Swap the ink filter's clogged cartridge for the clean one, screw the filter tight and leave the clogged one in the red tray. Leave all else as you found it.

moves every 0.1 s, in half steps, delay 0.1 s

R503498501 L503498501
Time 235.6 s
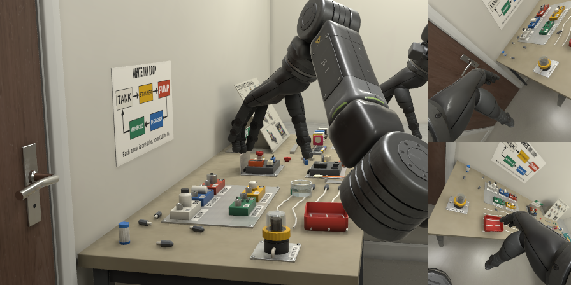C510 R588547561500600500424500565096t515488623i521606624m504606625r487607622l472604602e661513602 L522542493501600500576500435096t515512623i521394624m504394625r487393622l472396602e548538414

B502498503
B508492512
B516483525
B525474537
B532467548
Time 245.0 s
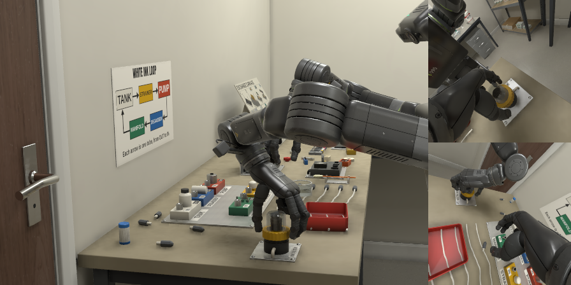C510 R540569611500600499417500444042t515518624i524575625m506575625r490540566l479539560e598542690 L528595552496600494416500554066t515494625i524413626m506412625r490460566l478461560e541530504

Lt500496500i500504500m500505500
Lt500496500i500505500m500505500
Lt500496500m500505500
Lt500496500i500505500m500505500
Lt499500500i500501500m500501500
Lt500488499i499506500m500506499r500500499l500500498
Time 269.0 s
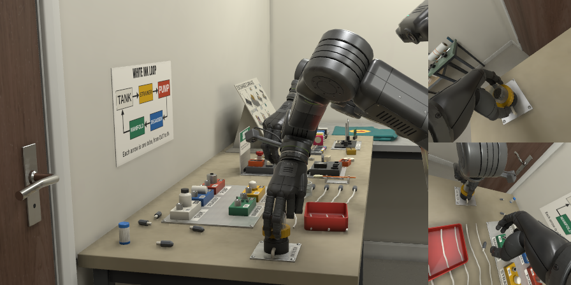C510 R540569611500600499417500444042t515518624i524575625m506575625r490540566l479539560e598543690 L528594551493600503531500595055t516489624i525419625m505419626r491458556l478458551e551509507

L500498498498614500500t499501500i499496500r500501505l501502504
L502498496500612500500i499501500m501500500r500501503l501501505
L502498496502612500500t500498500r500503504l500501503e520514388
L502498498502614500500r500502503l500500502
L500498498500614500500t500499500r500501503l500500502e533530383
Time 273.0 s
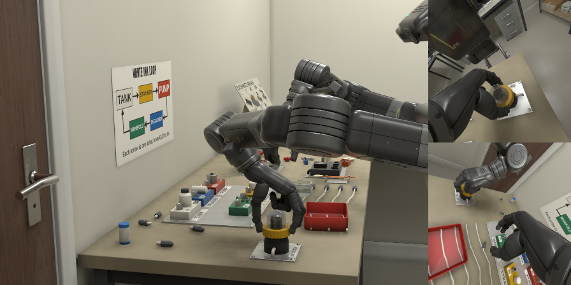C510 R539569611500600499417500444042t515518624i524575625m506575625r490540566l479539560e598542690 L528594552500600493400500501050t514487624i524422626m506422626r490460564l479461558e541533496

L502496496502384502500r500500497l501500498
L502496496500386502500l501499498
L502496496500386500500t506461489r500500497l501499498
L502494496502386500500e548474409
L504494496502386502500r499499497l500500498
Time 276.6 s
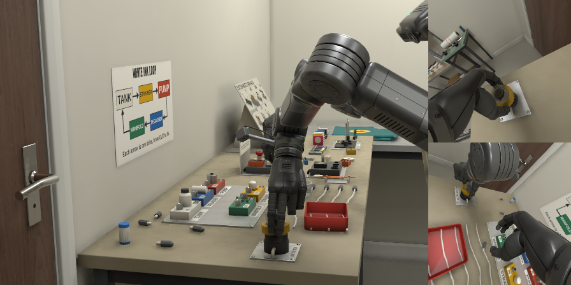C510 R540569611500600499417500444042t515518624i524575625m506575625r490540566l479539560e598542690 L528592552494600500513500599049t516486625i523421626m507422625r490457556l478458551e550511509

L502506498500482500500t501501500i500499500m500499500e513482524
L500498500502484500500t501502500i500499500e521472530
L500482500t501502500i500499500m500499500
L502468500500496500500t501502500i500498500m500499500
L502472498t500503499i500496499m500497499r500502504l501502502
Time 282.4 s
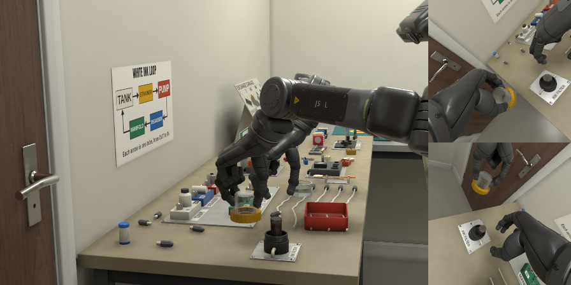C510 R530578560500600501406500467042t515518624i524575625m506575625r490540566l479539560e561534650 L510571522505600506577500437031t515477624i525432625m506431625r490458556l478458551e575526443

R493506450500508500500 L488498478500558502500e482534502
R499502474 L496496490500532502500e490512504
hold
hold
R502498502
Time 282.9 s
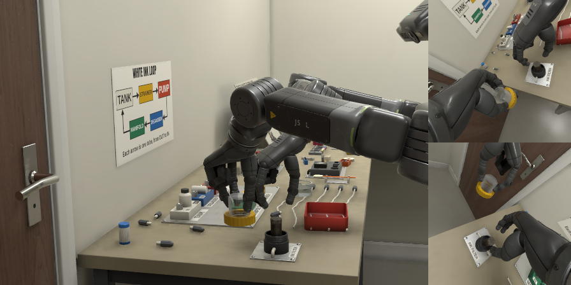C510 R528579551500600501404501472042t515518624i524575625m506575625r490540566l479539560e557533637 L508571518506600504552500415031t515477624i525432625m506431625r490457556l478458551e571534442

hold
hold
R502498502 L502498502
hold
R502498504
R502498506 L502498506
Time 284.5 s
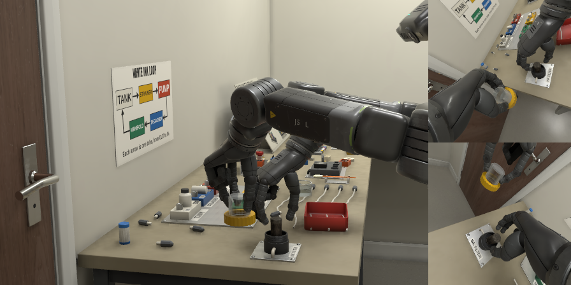C510 R528589552500600501404501472042t515518624i524575625m506575625r490540566l479539560e556538638 L508571519506600504553500415031t515477624i525432625m506431625r490457556l478458551e571534443

hold
R502498500
hold
Rt500505500i500496500m500496500
hold
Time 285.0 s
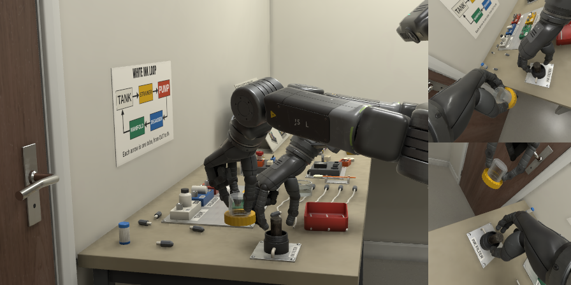C510 R528591551500600501404500472042t515518624i524575625m506575625r490540566l479539560e556539638 L508571519506600504553500415031t515477624i525432625m506431625r490457556l478458551e571534443

Rt500505500i500496500m500496500
Rt500504500i500496500m500496500
Rt500504500i500496500m500496500
Rt500504500i500496500m500496500
Rt500504500i500496500m500496500
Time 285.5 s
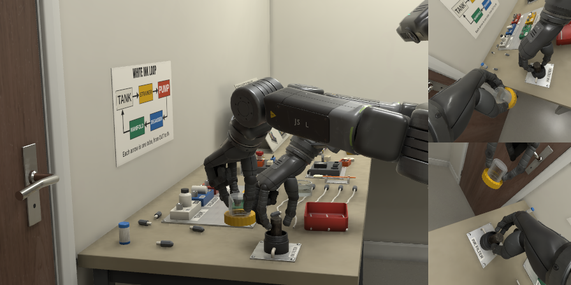C510 R528591551500600501404500472028t515526624i524568625m506568625r490540566l479539560e556539638 L508571519506600504553500415031t515477624i525432625m506431625r490457556l478458551e571534443

Rt499504500i500496500m500496500
Rt499505500i500496500m500496500
Rt500504500i500496500m500496500
Rt500499500i500495500m501500500
Rt501506498i499498499m500498499r500500499l500500499
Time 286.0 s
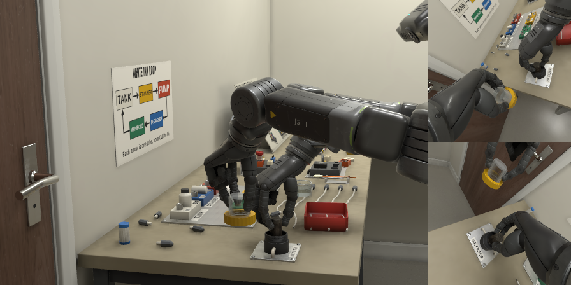C510 R528591551500600501404500472019t515530625i524563625m506564625r490540566l479539560e556539638 L508571519506600504553500415031t515477624i525432625m506431625r490457556l478458551e571534443

Rt501514496i499496498m500495498r500500497l500500497
Rl501500497
R502484502t501512497r500500497
R502458502i499494499r500500497l501501497
R510436512500508502500m500494498
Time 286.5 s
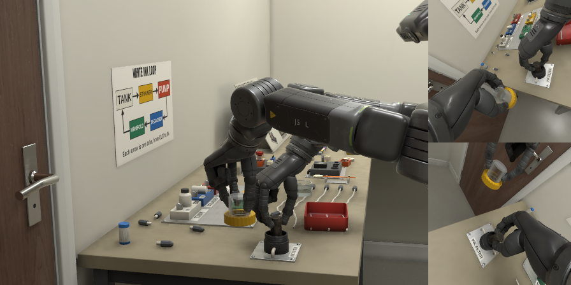C510 R528589551500600501404501472017t515531624i524563625m506564625r490540563l479539557e556539638 L508571519506600504553500415031t515477624i525432625m506431625r490457556l478458551e571534443

R523430531500522500500r500500497l500500498
R541444553498538500500t501512497i499494498r500500497l500500498
R554470571498552500500t501513496m499493497l500500498
R564492583500562500500t501515495i499493497r500501497l500501498
R566498585500564500500t502516495i499492498m500492497l500501498e528446519 Le498500502
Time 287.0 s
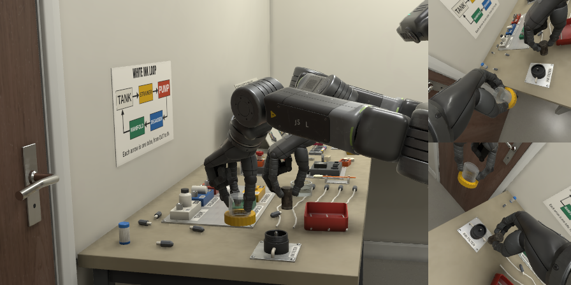C510 R537577563500600500400500501017t515531624i524563625m506563625r490540559l479540553e559529642 L508571519506600504553500415031t515477624i525432625m506431625r490457556l478458551e571534443

R566498585502564500500e542416515
R566498587502564500500i498492498m500492497r500501499l500501499e556400511
R566500585502564498500e558410509
R566498587500566498500e562418511
R564506585500564500500r499502499e552440511
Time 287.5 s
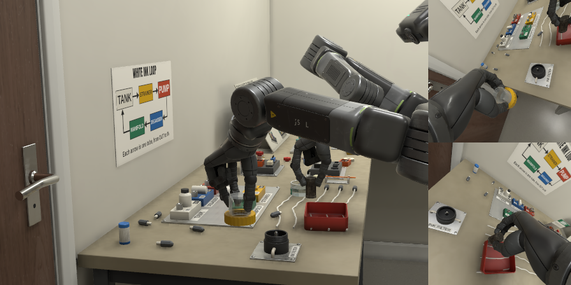C510 R553577584499600500416500554017t515532624i524563625m506563625r490541557l478541551e570511646 L508571519506600504553500415031t515477624i525432625m506431625r490457556l478458551e571534442

R558520579500560500500e534468511
R545536559500546498500
R525544533502524498500
R510538512
R504522502
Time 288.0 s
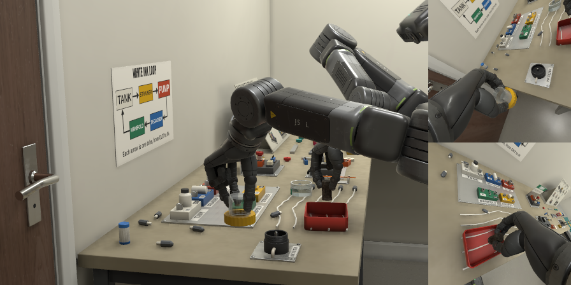C510 R563583598499600500441500581017t515532624i523563625m506563625r490543556l478542551e576504649 L508571519506600504553500415031t516477624i525432625m506431625r490457556l478458551e571534443

hold
hold
hold
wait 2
R502498502
R500508502
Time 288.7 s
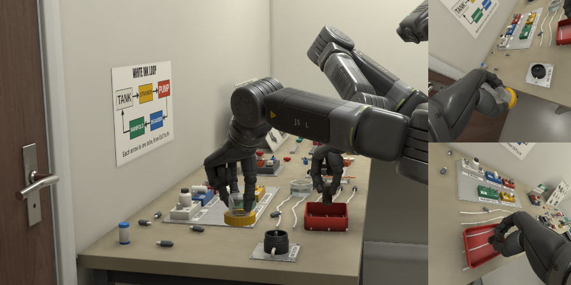C510 R564586598500600501441499581017t515532624i523563625m506563625r490543556l478542551e575505648 L508571519506600504553500415031t516477624i525432625m506431625r490457556l478458551e571534443

R496528502
R494542502
R498542502
R502532502
R502522502t500515495i499492497
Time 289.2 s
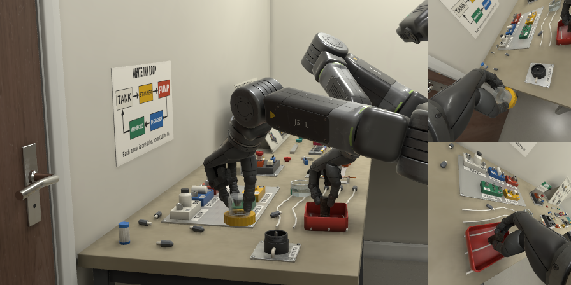C510 R562593598500600501441499581017t515532624i523563625m506563625r490543556l478542551e571509646 L508571519506600504553500415031t516477624i525432625m506431625r490457556l478458551e571534443

R502514502
R502506502
Lt502472491i497516495
hold
hold
Rt501508498i499496499m500496499
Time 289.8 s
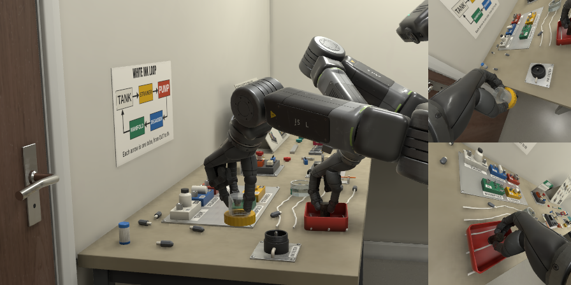C510 R562597598500600501441499581016t514532624i524562625m506563625r490543556l478542551e569512645 L508571519506600504553500415031t515477624i524432625m506431625r490457556l478458551e571534443

R502496502t501500500i500500501m500499500
Rt500499500i500501500m500501500
R502494500t500499500i500501500m500502500
R502494500t500499499i500502499m500502499
R502488500t500498500i500503500m500503500
R502466502t500491500i500509500m500508500r500499504l500499502e520478510
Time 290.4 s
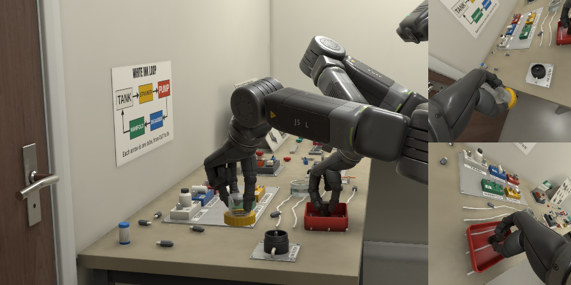C510 R563596598500600501441499581021t514529624i524564625m506566625r490543556l478542551e569511645 L508571519506600504553500415031t515477624i524432625m506431625r490457556l478458551e571534443

R500440502t500491500m500508500l501498505e534464519
R490418500i500506500r500498507l500499504e543458525
R476410495500496502500m500502500
R444434487504486502500t501499500i500501500r500501503l500500502
R414466480506476504500r500500502
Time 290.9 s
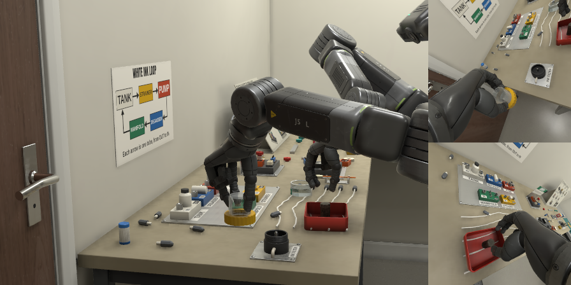C510 R561583598499600501441499581039t514520624i524573625m506574625r490541562l478540555e577503649 L508571519506600504553500415031t515477624i524432625m506431625r490457556l478458551e571534443

R397492476508470506500r500500502
R395500476506470508500l501500502e478516484
R395500476506470510500
R397500476506472510500r500499501
R397500476506472510500l500499501
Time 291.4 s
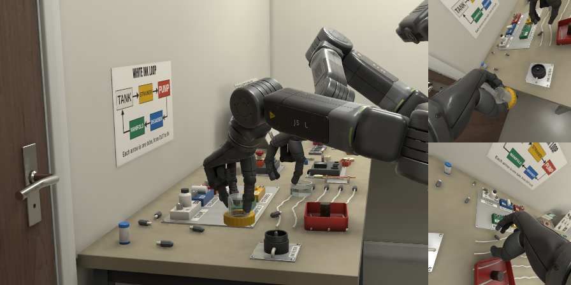C510 R535577592494600505423492564040t515519624i524574625m506574625r490541565l479540558e573506647 L508571519506600504553500415031t515477624i524432625m506431625r490457556l478458551e571534443

R397500476504470510500
R395500476504470510500
R395502476504470510500
R395500476504472510500
R395500476502470512500e476526477
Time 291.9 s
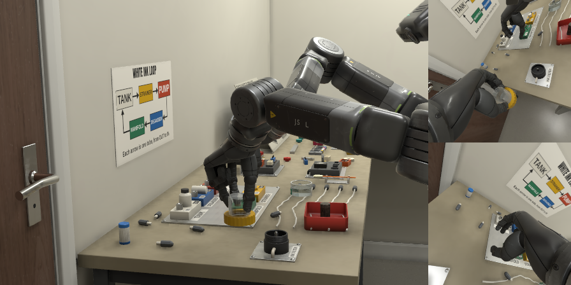C510 R508577586486599507411484542040t515519624i524574625m506574625r490540566l478539559e567513643 L508571519506600504553500415031t515477624i524432625m506431625r490457556l478458551e571534442

R397500476502470512500
R397500476502470512500
R397502476502472510500
R397502476500472512500
R395500476500470512500
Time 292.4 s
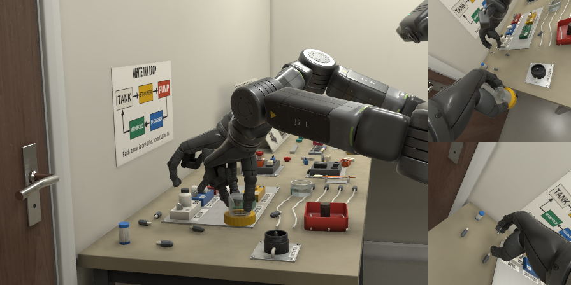C510 R480577579476597505405476519040t515519624i524574625m506574625r490540566l478539559e561520636 L508571519506600504553500415031t515477624i524432625m506431625r490457556l478458551e571534442

R395502476500470512500
R401510476500470512500
R410524478498474512500
R440538485498482508500
R474544491
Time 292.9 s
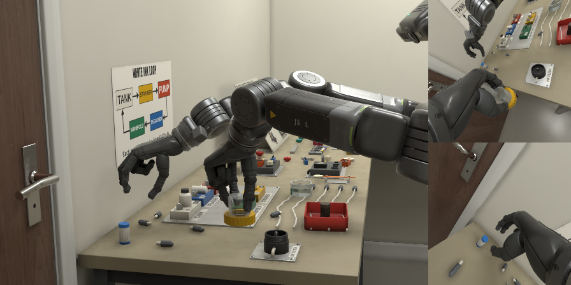C510 R453579573468595498405468495040t515519624i524574625m506574625r490540566l478539559e554534625 L508571519506600504553500415031t515477624i524432625m506431625r490457556l478458551e571534442

R496530498
R502512500
R502502502
hold
hold
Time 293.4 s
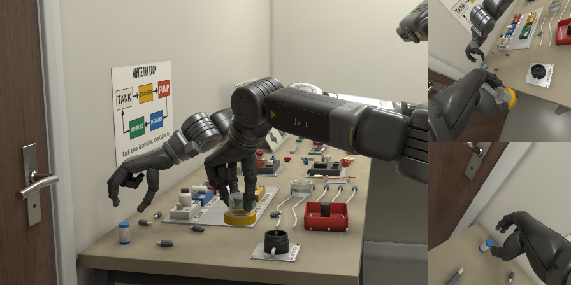C510 R450585572466594497406466492040t515519624i524574625m506574625r490540566l478539559e553539623 L508571519506600504553500415031t515477624i524432625m506431625r490457556l478458551e571534442

R504498500
hold
R500506502
R494522502
R492538500500500502500
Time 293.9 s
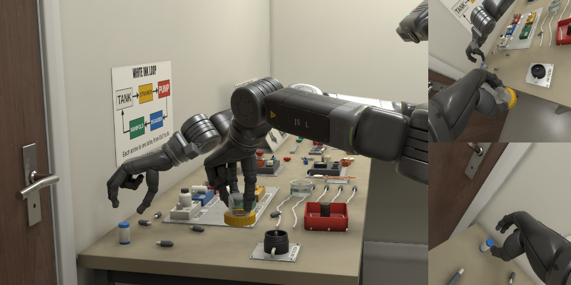C510 R449586572466594497406466492040t515519624i524574625m506574625r490540566l478539559e553539622 L508571519506600504553500415031t515477624i524432625m506431625r490457556l478458551e571534442

R494542500
R498540500
R502534502
R504524502
R504510502
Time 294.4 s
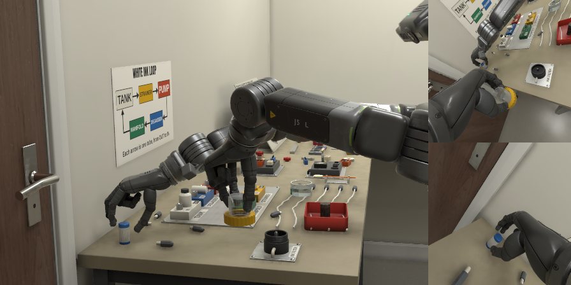C510 R448597572466594497406466492040t515519624i524574625m506574625r490540566l478539559e552546620 L508571519506600504553500415031t515477624i524432625m506431625r490457556l478458551e571534442

hold
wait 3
Rt500504500i500495500m500495500
hold
Rt500504500i500495500m500495500
Rt500503500i500495500m500495500
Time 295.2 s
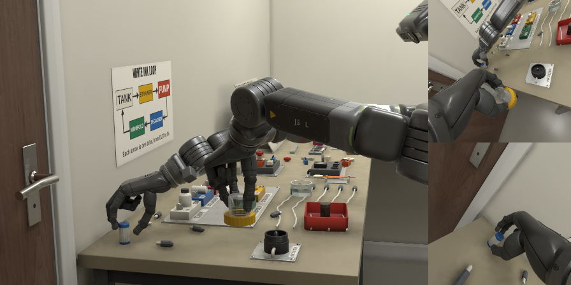C510 R448598572466594497406466492033t515522624i524570625m506570625r490540566l478539559e552547620 L508571519506600504553500415031t515477624i524432625m506431625r490457556l478458551e571534442

Rt500503500i500495500m500495500
Rt500503500i500495500m500495500
Rt500503500i500495500m500495500
Rt500504500i500495500m500495500
Rt500499500i500495500m501500500
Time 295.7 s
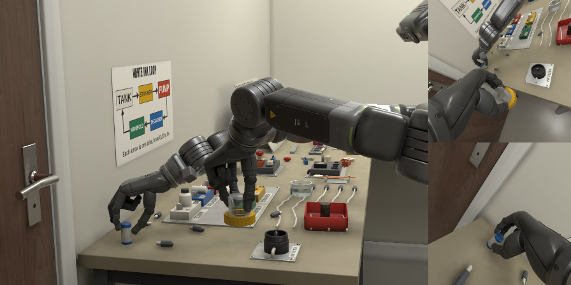C510 R448598572466594497406466492022t515526624i524562625m506563625r490540566l478539559e552547620 L508571519506600504553500415031t515477624i524432625m506431625r490457556l478458551e571534442

Ri500494500m500501500
Rt500507499i499497499m500496499r500500499
Rt501515497i499496498m499493498r500500497l501501498
Rt501512497i499498498m500495498
Rt501512497i499496498m500495498r500500497l501501497
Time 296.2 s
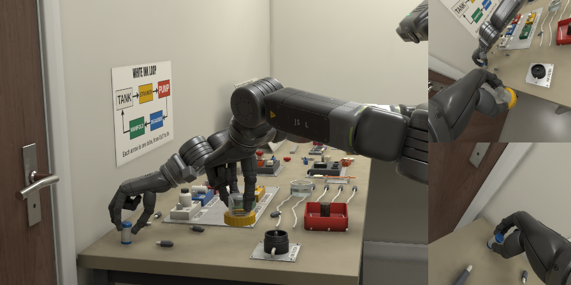C510 R448598572466594497406466492018t515528624i524559625m506562625r490540564l479539558e552547620 L508571519506600504553500415031t515477624i524432625m506431625r490457556l478458551e571534442

R504482502i499495498m500494497r500500497
R508452502r500500497l501500498
R514418502t501512497r500500497l500500498
R522396500r500500497l500500498
R544406493500498500500l500500498
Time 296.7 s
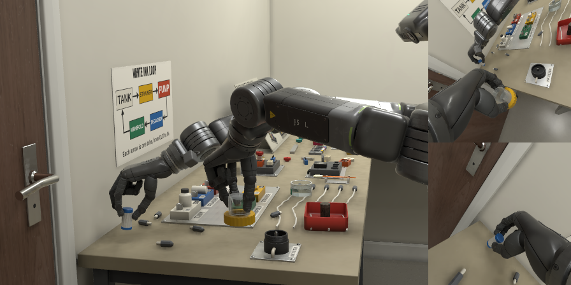C510 R449590572466594497407465492018t516528624i524559625m506562625r490540561l479540555e552542622 L508571519506600504553500415031t515477624i524432625m506431625r490457556l478458551e571534442

R576436486500494498500t501513497r500501497l500501498
R601470478500492496500t501514496i499494498m499494498l500501498
R613488474500492496500t501516495m499493497e525450549
R615498473500492496500i498493498m500492497r500501499l500501499
R617500473502492496500t501517495i498492498m500491497
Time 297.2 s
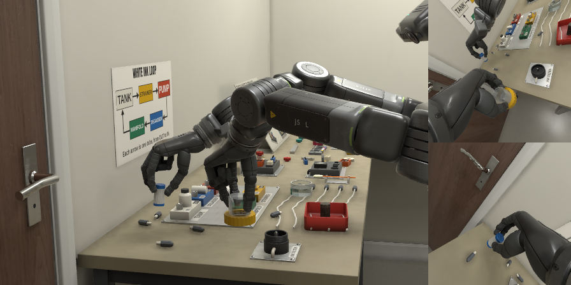C510 R467575567467594495407466488017t516529624i524559625m506562625r490541557l478541552e558527633 L508571519506600504553500415031t515477624i524432625m506431625r490457556l478458551e571534442

R617498473500492496500r500502499
R617498473500490496500
R615500472500490496500 L502498502
R615500473502492496500
R615500471502492496500e514470496
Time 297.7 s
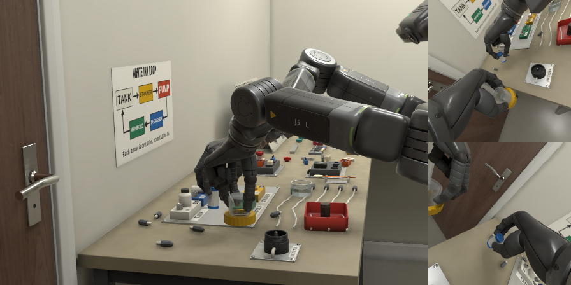C510 R497575560469595493407469480017t516529624i524559625m506561625r490543556l478542551e563519641 L508571519506600504553500415031t515477624i524432625m506431625r490457556l478458551e571534442

R615500470500492496500
R609506472500492496500
R599518476500492496500
R570530484
R540542491
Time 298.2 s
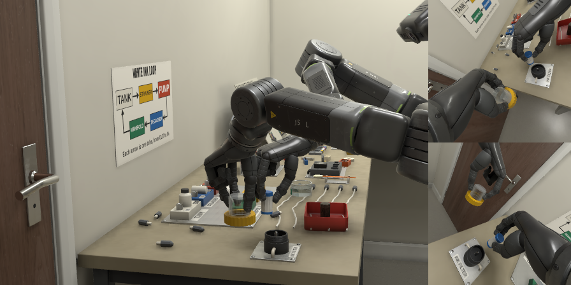C510 R526578552472596492408471473017t516529624i524559625m506561625r490543556l478542551e565513639 L508571519506600504553500415031t515477624i524432625m506431625r490457556l478458551e571534443

R516540496t500517495
R506522500500498498500
hold
hold
R502498502
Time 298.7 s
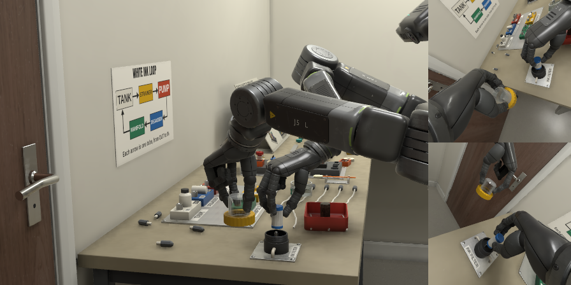C510 R529584551473596492408472472017t515529624i524559625m506561625r490543556l478542551e563517637 L508571519506600504553500415031t515477624i524432625m506431625r490457556l478458551e571534443

hold
hold
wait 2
R500500500504500500500
R496504498506500500500
R496506498506500502500
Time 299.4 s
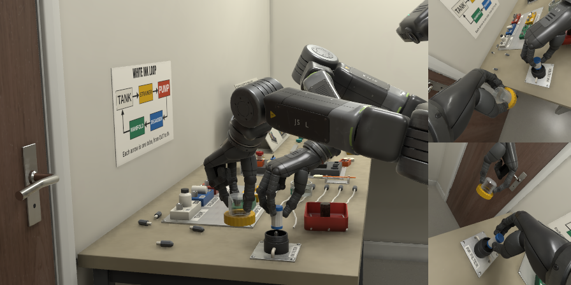C510 R529585551473596494408473472017t515529624i524559625m506561625r490543556l478542551e563517637 L508571519506600504553500415031t515477624i524432625m506431625r490457556l478458551e571534443

R498508498
R502508500
R502510502
R502510502
R502510502
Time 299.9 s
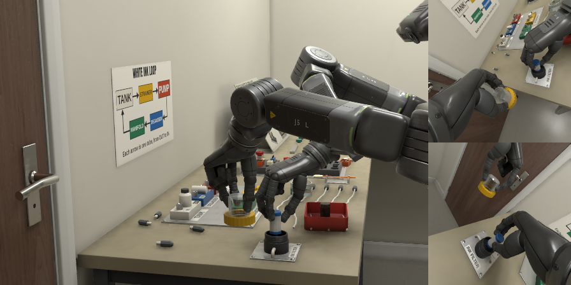C510 R528587551473596495408472471017t515529624i524559625m506562625r490543556l478542551e562517634 L508571519506600504553500415031t515477624i524432625m506431625r490457556l478458551e571534443

R502510502
R500510502
R500508502
R502508502
R502510502
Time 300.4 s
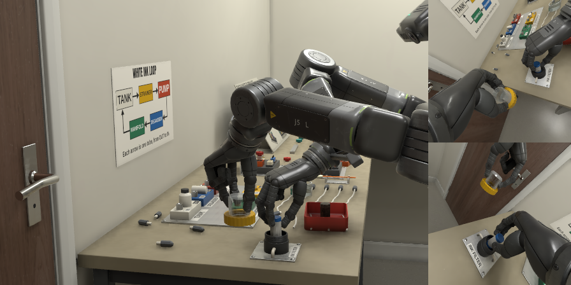C510 R528590551473596495408473471017t515529624i524559625m506562625r490543556l478542551e561519634 L508571519506600504553500415031t515477624i524432625m506431625r490457556l478458551e571534443

R500510502t499514496i499494498m500492497r499501500
R502498502t499512497i499495498m500493497
Rt499513496
R500498502
hold
